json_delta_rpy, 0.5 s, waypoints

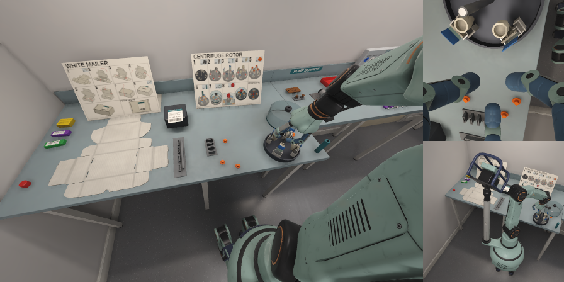R 299 -192 1045, 25 11 -96, -78 61 -13, 31, tips 0 -24 146, 20 11 146, -21 11 146. Base. Head -17 53. Camera 45 188 1477, 57 -18 -80, -29 -96 0

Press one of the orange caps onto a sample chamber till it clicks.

{"arm": {"position": {"x": 0.6, "y": 104.4, "z": -30.0}, "rotation": {"roll": -4.0, "pitch": 8.2, "yaw": 50.2}, "grip": 0.23, "thumb": {"thumb_x": 0.0, "thumb_y": -0.2, "thumb_z": 0.4}, "index": {"index_x": 1.8, "index_y": 1.6, "index_z": 0.5}, "middle": {"middle_x": -0.6, "middle_y": 1.6, "middle_z": 0.1}}, "base": {"forward": 0.1, "left": -0.3, "turn_left": 0.0}, "head": {"pan": -0.1, "tilt": -0.4}}
